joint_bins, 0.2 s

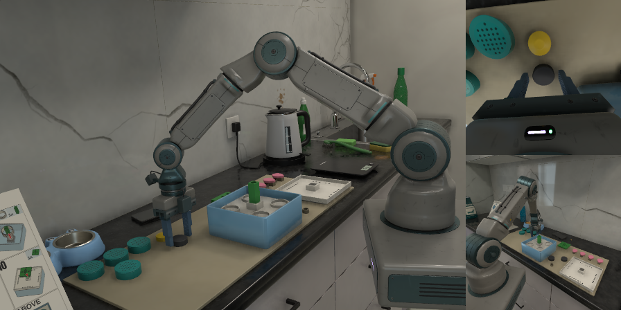R joints 15 50 19 87 -20 47 37, 641 -21 29, -1 0 -100, -42 -91 0, 59. Torso joints 554. Base. Camera 260 975 506, 21 -95 -25, -98 -20 -7

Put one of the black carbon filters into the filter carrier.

128 128 128 128 128 128 128 72 128 128 128 128
